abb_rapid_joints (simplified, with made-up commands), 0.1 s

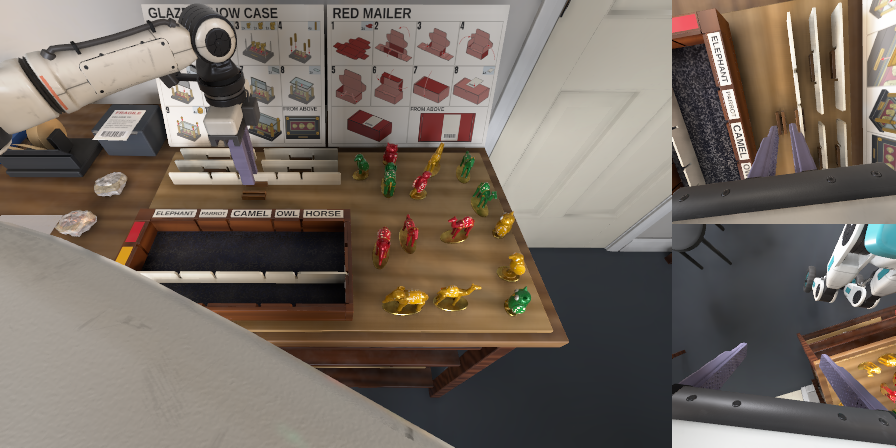R joints 99 82 -75 121 -76 109 -138, 334 -371 245, 0 1 -100, 0 100 1, 128. L joints 66 64 -67 91 81 -92 -39, 471 406 74, -1 -1 -100, 89 46 -1, 20. Torso joints 338. Base. Head 27 53. Camera 136 34 519, 54 28 -79, 46 -89 0
T_ROB_R: MoveAbsJ [99.4,81.8,-75.2,121.0,-75.7,109.4,-138.1], v10, fine, tool0;
T_ROB_R: g_MoveTo 128.0;
T_ROB_L: MoveAbsJ [66.4,64.3,-67.3,90.5,80.7,-91.6,-38.7], v10, fine, tool0;
T_ROB_L: g_MoveTo 20.3;
Set_torso [337.7];
Set_base [0.0,0.0,0.0];
Set_head [27.4,52.7];

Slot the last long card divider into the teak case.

T_ROB_R: MoveAbsJ [99.3,82.7,-75.0,120.8,-76.0,110.0,-139.3], v80, fine, tool0;
T_ROB_L: MoveAbsJ [67.3,60.7,-67.3,82.7,78.8,-91.2,-43.2], v400, fine, tool0;
Set_base [0.0,0.1,0.0];
